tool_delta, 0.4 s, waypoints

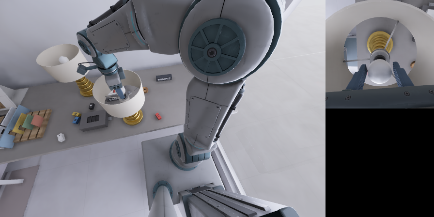R -198 396 336, 1 100 0, -37 1 93, 54. Base. Head -12 59. Camera 657, 0 85 52, 100 0 0

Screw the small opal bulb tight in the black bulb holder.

R500501499500500464500 B500500500 E500499
